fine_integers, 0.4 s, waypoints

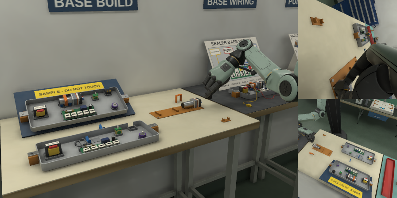R 591 -225 64, 53 1 -85, 8 99 7, 4, tips 19 40 149, 21 74 150, 9 53 79, -14 50 71. Base. Camera 140 917 439, 54 -78 -31, -82 -57 -2
59111,-22481,6437,1293,25842,554,408,1941,4002,14855,2098,7354,14998,853,5288,7905,-1357,4973,7107,0,0,0

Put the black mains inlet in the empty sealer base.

62138,-13878,9629,6561,25015,-927,0,2074,5454,14440,2317,6026,14533,855,5406,7591,-1359,5120,6728,-7,2,-2
